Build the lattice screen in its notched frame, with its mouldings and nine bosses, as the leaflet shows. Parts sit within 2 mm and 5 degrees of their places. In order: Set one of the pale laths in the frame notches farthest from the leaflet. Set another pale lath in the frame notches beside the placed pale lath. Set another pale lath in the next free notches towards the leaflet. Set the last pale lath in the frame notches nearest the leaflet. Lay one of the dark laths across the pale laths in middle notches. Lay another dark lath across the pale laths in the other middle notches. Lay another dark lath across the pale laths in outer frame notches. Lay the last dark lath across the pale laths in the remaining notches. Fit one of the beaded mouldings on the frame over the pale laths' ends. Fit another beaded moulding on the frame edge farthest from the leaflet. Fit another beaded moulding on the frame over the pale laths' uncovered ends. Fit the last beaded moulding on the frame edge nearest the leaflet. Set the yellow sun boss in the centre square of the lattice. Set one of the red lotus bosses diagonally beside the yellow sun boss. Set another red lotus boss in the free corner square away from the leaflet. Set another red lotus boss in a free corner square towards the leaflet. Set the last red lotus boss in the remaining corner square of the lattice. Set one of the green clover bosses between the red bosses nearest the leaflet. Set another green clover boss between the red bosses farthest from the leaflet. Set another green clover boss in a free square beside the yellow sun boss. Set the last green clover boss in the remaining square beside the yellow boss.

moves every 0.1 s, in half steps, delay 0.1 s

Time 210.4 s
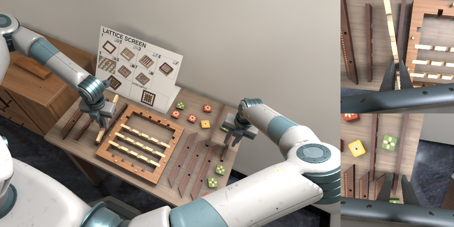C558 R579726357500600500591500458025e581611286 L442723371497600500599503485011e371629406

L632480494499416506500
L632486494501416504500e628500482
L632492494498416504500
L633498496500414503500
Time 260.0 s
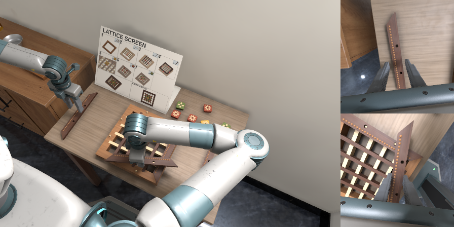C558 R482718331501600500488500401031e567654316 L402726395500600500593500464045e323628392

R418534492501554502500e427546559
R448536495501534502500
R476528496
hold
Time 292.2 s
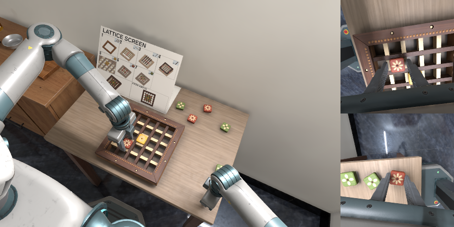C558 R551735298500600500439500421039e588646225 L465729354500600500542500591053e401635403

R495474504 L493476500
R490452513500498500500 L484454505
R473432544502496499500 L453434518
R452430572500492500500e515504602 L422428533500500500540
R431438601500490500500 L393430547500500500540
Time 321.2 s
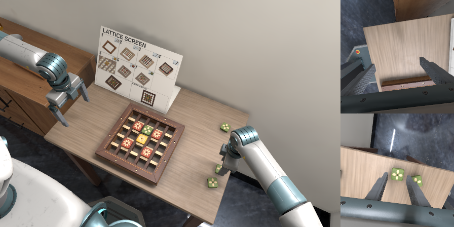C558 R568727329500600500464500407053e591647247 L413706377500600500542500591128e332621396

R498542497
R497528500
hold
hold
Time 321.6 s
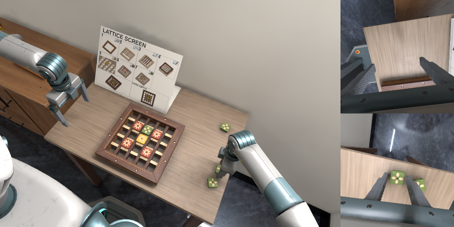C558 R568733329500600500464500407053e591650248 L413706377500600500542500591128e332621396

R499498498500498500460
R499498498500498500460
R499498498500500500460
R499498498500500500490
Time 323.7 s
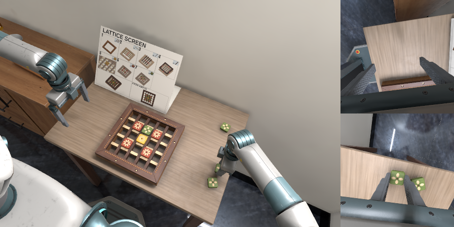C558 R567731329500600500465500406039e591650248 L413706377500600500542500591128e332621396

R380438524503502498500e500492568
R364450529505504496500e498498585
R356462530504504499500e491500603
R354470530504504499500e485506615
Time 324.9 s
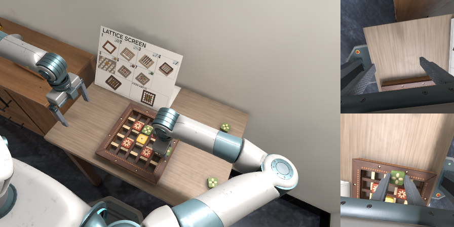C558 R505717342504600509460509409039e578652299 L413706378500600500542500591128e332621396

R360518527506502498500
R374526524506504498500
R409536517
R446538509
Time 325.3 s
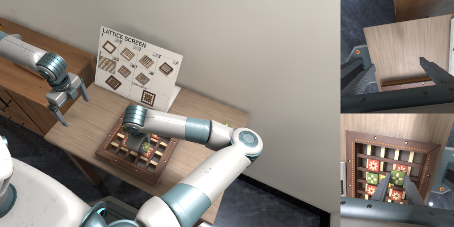C558 R483719347505599511459512410039e562657321 L413706378500600500542500591128e332621396

R477530503e481520512
hold
R500506497
hold
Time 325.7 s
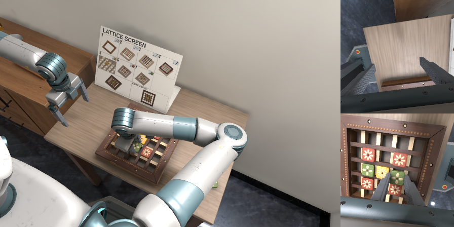C558 R476724349506599512458513410039e556662326 L413706378500600500542500591128e332621396

hold
R500498497
hold
hold
R502498496
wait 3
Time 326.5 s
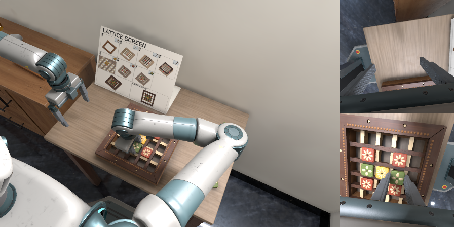C558 R476724348505599512458513410039e556662326 L413706378500600500542500591128e332621396

hold
R500502497
R500506497501500502500
R500510497
R502512499
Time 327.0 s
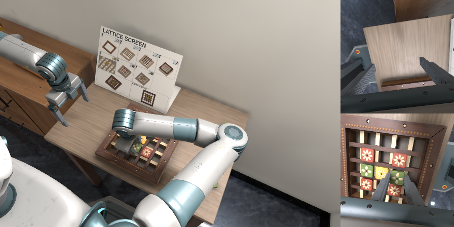C558 R476725348505599512458513410039e556662325 L413706378500600500542500591128e332621396

R502510499
R502510499
hold
R499504498500500500514
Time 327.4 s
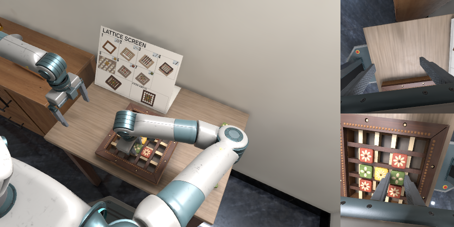C558 R477727348505599512458513410039e556663324 L413706378500600500542500591128e332621396

hold
hold
hold
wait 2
R512482493500498500500
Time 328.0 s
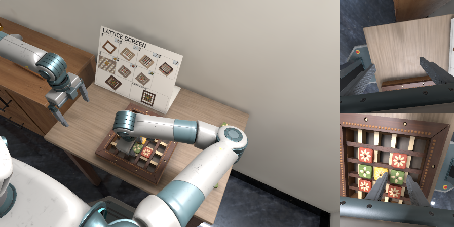C558 R476728349505599512458513410053e556664324 L413706378500600500542500591128e332621396

R529466485500496500500
R565458470498490501500
R600462456496484501500
R625472446494480502500
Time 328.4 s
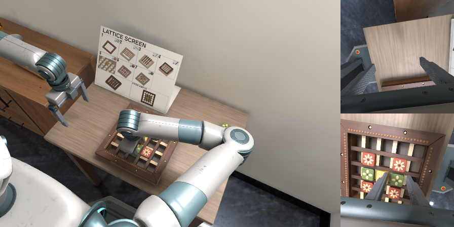C558 R482723346504599512461513409053e560661322 L413706378500600500542500591128e332621396

R636480441494478502500
R639486438494478502500e601462336
R639490438493478500500e590460332
R639492438493478500500e577460327
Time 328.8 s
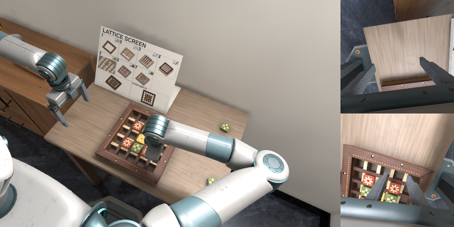C558 R503720338502600509472510405053e577655300 L413706377500600500542500591128e332621396

R639496438493476500500
R639498438493476500500
R640500440493476500500
R642504439493478500500
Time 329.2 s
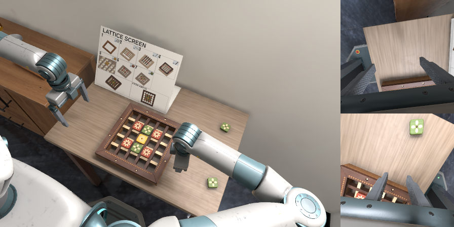C558 R525720328500600506484506401053e588649273 L413706377500600500542500591128e332621396

R640508440493478498500
R632516441493478498500
R621520447493480498500
R594526458494484499500
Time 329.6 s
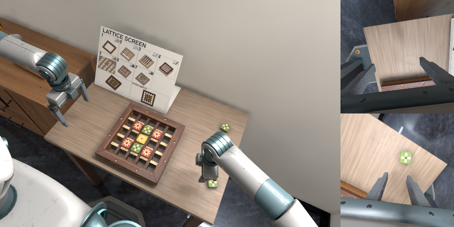C558 R547721319500600502496502400053e591646248 L413706377500600500542500591128e332621396

R565526470
R535520483499494498500
hold
R505502496
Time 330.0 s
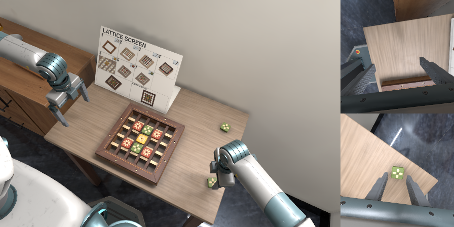C558 R557725315499600500502500400053e590646238 L413706377500600500542500591128e332621396

hold
hold
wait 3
R496498501
hold
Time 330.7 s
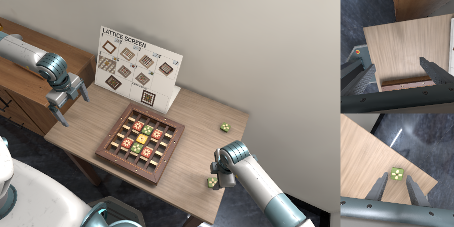C558 R558726315500600500502500400053e590646237 L413706377500600500542500591128e332621396

hold
hold
hold
R499518498e500500510
R499538498
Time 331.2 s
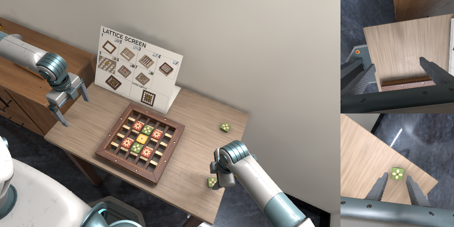C558 R557726315500600500502500400053e590646237 L413706377500600500542500591128e332621396

R499548498
R499542498
R499528498
hold
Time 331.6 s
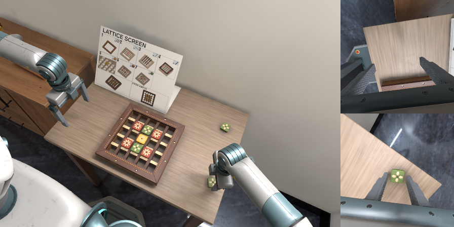C558 R558732315500600500502500400053e590647238 L413706377500600500542500591128e332621396

hold
R499498498500500500460
R499498498500500500460
R499498498500500500461
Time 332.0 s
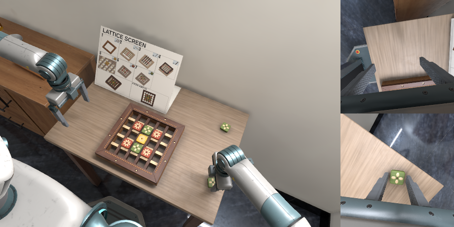C558 R557734315500600500502500400039e590648239 L413706377500600500542500591128e332621396

hold
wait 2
R494476502500498500500
R488454507500494500500
R463434524503482500500
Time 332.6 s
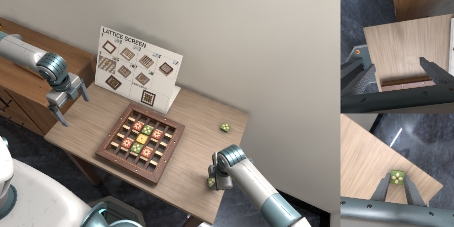C558 R557733315500600500503500400039e590647238 L413706377500600500542500591128e332621396

R432430540503468500500
R406436558506454501500
R390448567506446501500e502496614
R382460573507442502500
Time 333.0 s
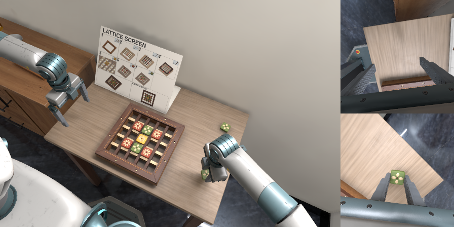C558 R547723321500600502520502402039e591646245 L413706377500600500542500591128e332621396

R377470572507440502500
R375478574508440504500
R374484572506438505500
R375490574506438505500e466510640
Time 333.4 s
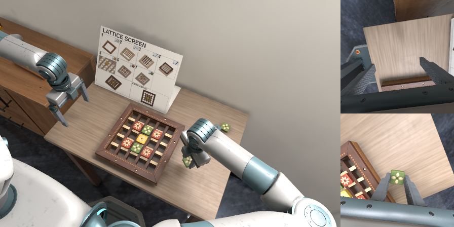C558 R529718333497600505550506413039e590647266 L413706377500600500542500591128e332621396

R375494574505438506500e459512637
R375500574506440508500e450514635
R374506572506440508500e443514632
R382516566505444506500
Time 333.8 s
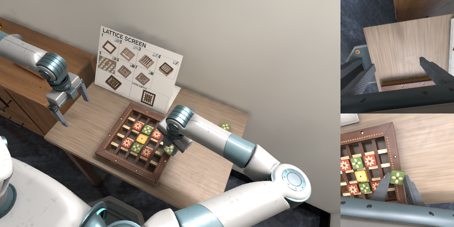C558 R509717345492600506575510435039e584648288 L413706378500600500542500591128e332621396

R398524558506450505500
R428532541504466505500
R459538522502480503500
R483530508
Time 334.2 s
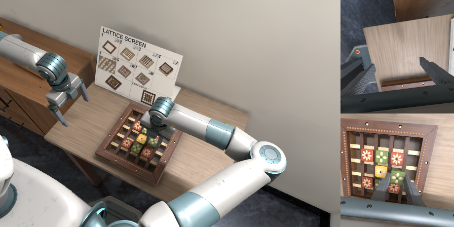C558 R494721354488599505589513456039e575651305 L413706378500600500542500591128e332621396

R494518499
hold
hold
hold
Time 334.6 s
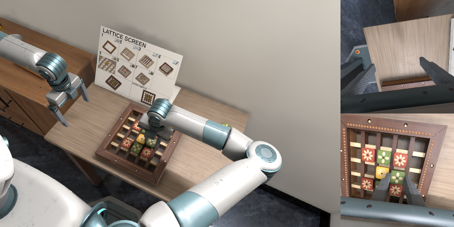C558 R493725354488599505590514458039e573654307 L413706377500600500542500591128e332621396

hold
hold
hold
R502498496
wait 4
R500502500
R500508500
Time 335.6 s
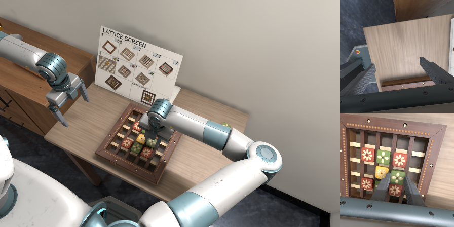C558 R493725354488599505590514458039e574654306 L413706378500600500542500591128e332621396

R499512498
R499512498
R499510498
R499508498
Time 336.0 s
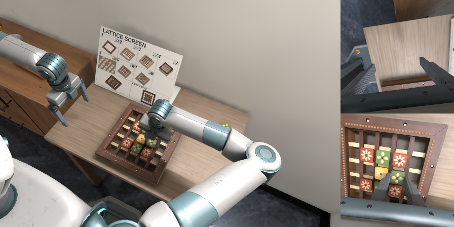C558 R493726354488599505590514458039e573655306 L413706378500600500542500591128e332621396

R499506498
R499504498500500500514
hold
hold
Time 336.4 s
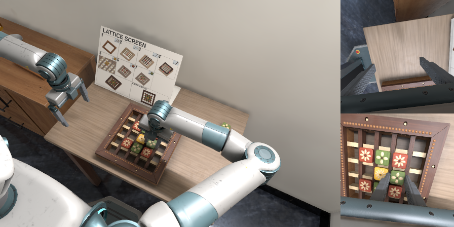C558 R493728354487599505590514458053e573656306 L413706378500600500542500591128e332621396

hold
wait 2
R503478498
R513458500
R547450512499502498500
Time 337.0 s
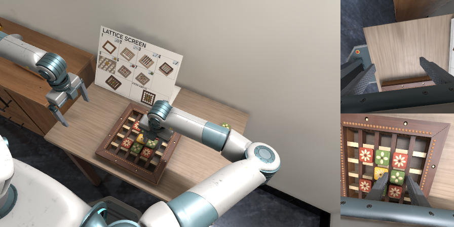C558 R493727354487599505590513458053e573656306 L413706378500600500542500591128e332621396

R584458524498504497500
R615472535498506497500
R631482538498506494500
R636488539498508494500
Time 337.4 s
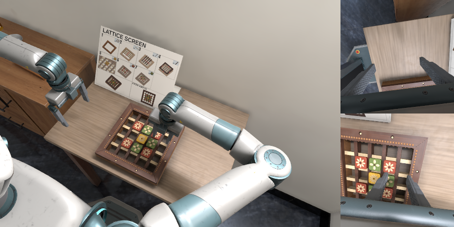C558 R505721358489599504589512456053e577651302 L413706378500600500542500591128e332621396

R637490541498508494500e521478461
R637494541498508494500
R637496541498508494500
R637498541500508493500
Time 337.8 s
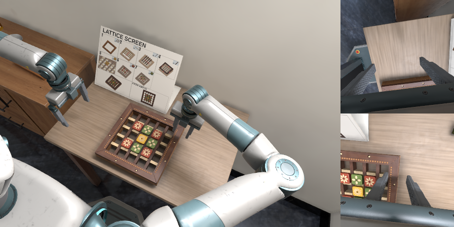C558 R527719365492600503587509452053e581648294 L413706377500600500542500591128e332621396

R639500539500508493500
R639500539498508491500
R637504541
R637506541497506492500
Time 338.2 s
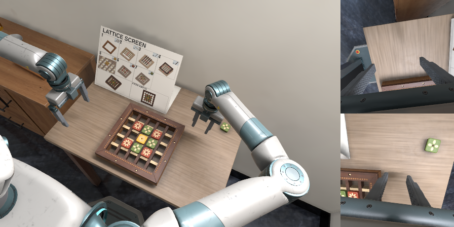C558 R549720372495600502586506449053e583647291 L413706377500600500542500591128e332621396

R635510540497508492500
R628516538
R614520533500506493500
R588524526
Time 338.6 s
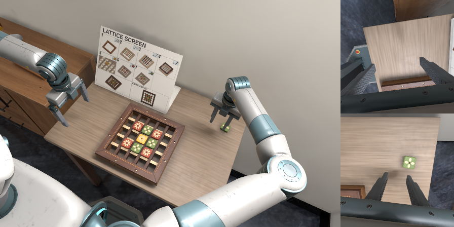C558 R570722378497600500584502446053e582647293 L413706377500600500542500591128e332621396

R561524516501504494500
R533520510
hold
hold
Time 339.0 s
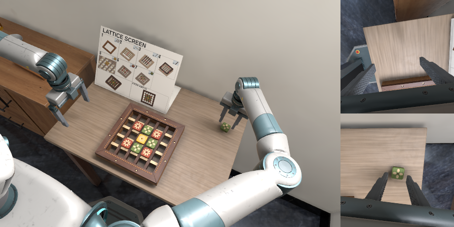C558 R580725381499600500583501444053e580648296 L413706377500600500542500591128e332621396

hold
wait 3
R496496498
hold
hold
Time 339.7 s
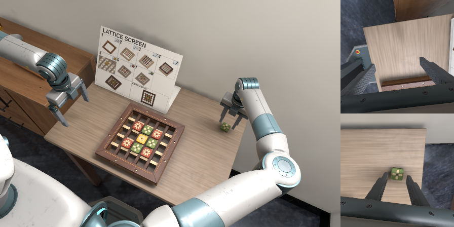C558 R580726381500600500583500444053e580649296 L413706377500600500542500591128e332621396

hold
R499498498
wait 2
R499518498
R499536498
R499548498
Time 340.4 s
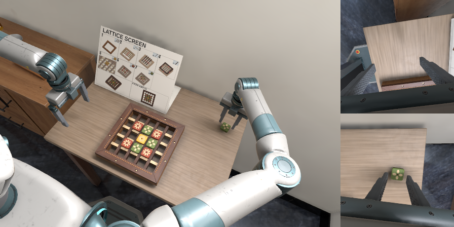C558 R580727381500600500583500444053e580649296 L413706377500600500542500591128e332621396

R500542500
R499528498
R499514498
hold
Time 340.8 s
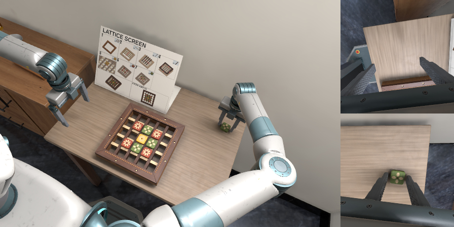C558 R580733381500600500583500444053e579652297 L413706378500600500542500591128e332621396

R499500498500500500460
R499498498500500500460
R499498498500500500461
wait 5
R493476498
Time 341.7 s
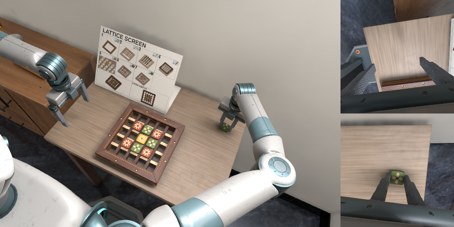C558 R580734381500600500583500444039e579652297 L413706377500600500542500591128e332621396

R484456495e502474503
R451436492499498498500
R416432486498496497500
R384440481
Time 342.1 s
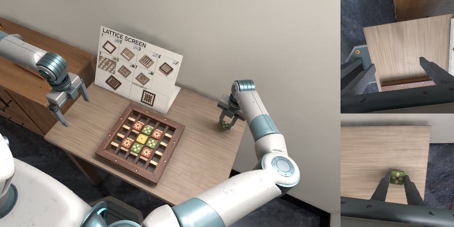C558 R576728381500600500583500444039e580649296 L413706377500600500542500591128e332621396

R369450477498494497500
R363462477498494497500
R359470477496494498500
R358476476496494498500
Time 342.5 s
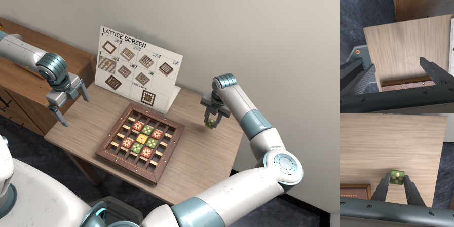C558 R556720378503600499585497447039e580645297 L413706377500600500542500591128e332621396

R355478476496494498500
R355482476496494495500
R355484476496494495500
R356488477496494495500
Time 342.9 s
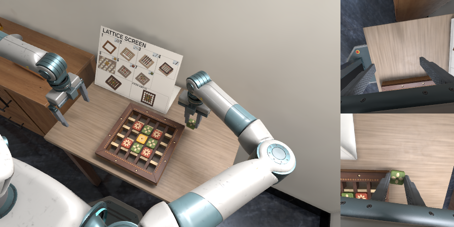C558 R534717375505600498586494449039e577644303 L413706377500600500542500591128e332621396

R356490477498494497500e449494575
R356492477496494498500
R355496476498494497500
R356498474498494497500
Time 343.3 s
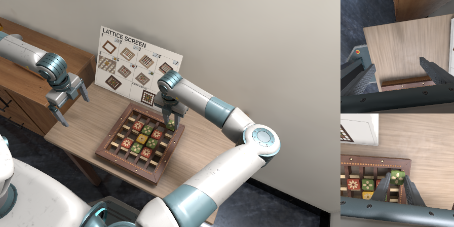C558 R511716371508600496587491452039e569644314 L413706378500600500542500591128e332621396

R358502476498494497500
R358506476498494497500
R360512476498492497500
R367522479498494497500
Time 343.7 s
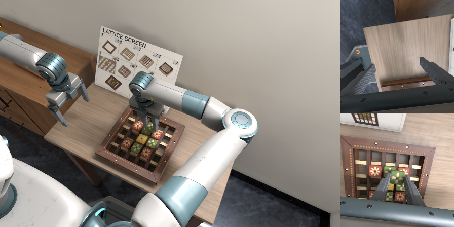C558 R489716368510599495589488455039e557644328 L413706378500600500542500591128e332621396

R384530481499494498500
R418538485
R454540490500498500500
R482532493
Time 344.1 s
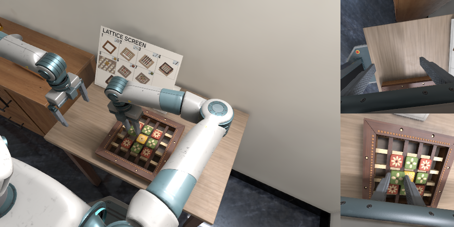C558 R471721365512599494590487458039e543648338 L413706378500600500542500591128e332621396

hold
hold
hold
hold
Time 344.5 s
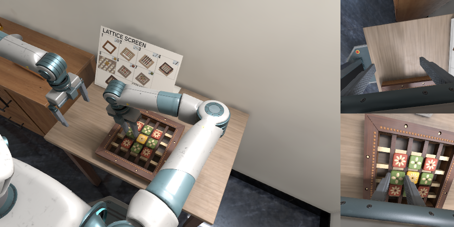C558 R470725365512599494590487458039e541651339 L413706378500600500542500591128e332621396

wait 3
R503498498
hold
hold
R502502496
R502508496
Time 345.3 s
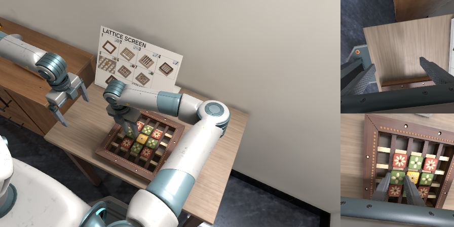C558 R470725365512599494590487458039e541651339 L413706378500600500542500591128e332621396

R502512496499500498500
R502512496
R500510497
R500508497
